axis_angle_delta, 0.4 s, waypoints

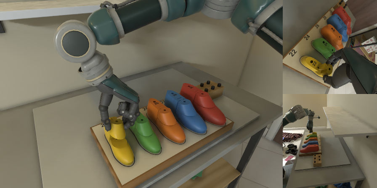R 454 49 926, -13 28 -95, -23 -94 -24, 28, tips 15 23 124, 24 65 126, 7 67 125, -10 42 56, -22 42 51. Base. Camera 167 221 1226, 63 -56 -54, -67 -74 -1

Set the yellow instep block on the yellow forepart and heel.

position: 0.1 -0.1 -0.8; rotation: -1.00 -0.02 -0.05 0.6; gripper: 1.3; thumb: 0.2 2.4 -0.7; index: -0.2 -1.2 -0.4; middle: -0.1 -1.0 -0.4; ring: 0.0 0.0 0.0; little: 0.1 0.0 0.0
base: 0.0 0.0 0.0
